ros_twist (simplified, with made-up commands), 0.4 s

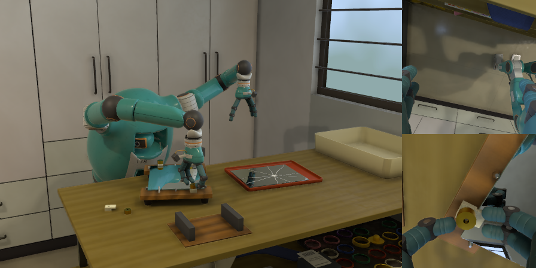R 652 -132 65, 2 -1 -100, -100 2 -2, 29, tips 0 -24 130, 12 22 131, -12 22 131. L 270 450 171, -1 0 -100, 0 -100 0, 126, tips 0 75 145, 12 -74 147, -12 -74 147. Base. Camera 1829 -1001 640, -77 59 -26, 61 79 0

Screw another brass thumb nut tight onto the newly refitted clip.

right_twist: {linear: {x: -0.001, y: -0.001, z: -0.001}, angular: {x: -0.03, y: 0.02, z: 2.07}}
right_gripper: {position: 0.029}
right_thumb: {thumb_x: 0.000, thumb_y: 0.000, thumb_z: 0.000}
right_index: {index_x: 0.000, index_y: 0.000, index_z: 0.000}
right_middle: {middle_x: 0.000, middle_y: 0.000, middle_z: 0.000}
left_twist: {linear: {x: 0.000, y: 0.000, z: 0.000}, angular: {x: 0.00, y: 0.00, z: 0.00}}
left_gripper: {position: 0.126}
left_thumb: {thumb_x: 0.000, thumb_y: 0.000, thumb_z: 0.000}
left_index: {index_x: 0.000, index_y: 0.000, index_z: 0.000}
left_middle: {middle_x: 0.000, middle_y: 0.000, middle_z: 0.000}
cmd_vel: {linear: {x: 0.000, y: 0.000}, angular: {z: 0.000}}
